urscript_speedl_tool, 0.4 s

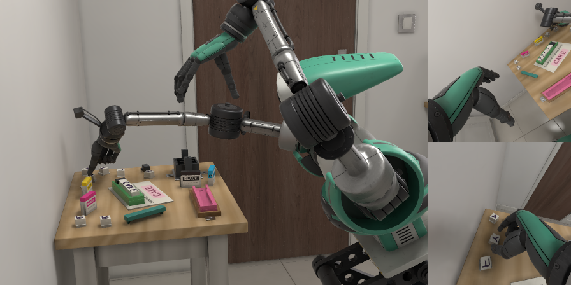R -379 461 1577, -44 90 1, 0 -1 100, 21, tips 15 22 125, 15 72 126, 6 44 75, -10 40 66, -21 39 60. L -19 186 1183, 0 100 0, 100 0 5, 96, tips 15 12 123, 21 -106 124, 4 -106 125, -13 -107 122, -28 -104 102. Camera 501, -1 24 97, 100 3 0

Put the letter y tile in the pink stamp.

speedl(in_tool([-0.009, 0.002, 0.040, -0.01, 0.00, 0.02]), a=5) # right
rq_move(217) # right
set_thumb([0.002, 0.015, 0.000]) # right
set_index([0.002, -0.015, 0.000]) # right
set_middle([0.000, 0.000, 0.000]) # right
set_ring([0.000, 0.000, 0.000]) # right
set_little([0.000, 0.000, 0.000]) # right
speedl(in_tool([0.000, 0.000, 0.000, 0.00, 0.00, 0.00]), a=5) # left
rq_move(0) # left
set_thumb([0.000, 0.000, 0.000]) # left
set_index([0.000, 0.000, 0.000]) # left
set_middle([0.000, 0.000, 0.000]) # left
set_ring([0.000, 0.000, 0.000]) # left
set_little([0.000, 0.000, 0.000]) # left
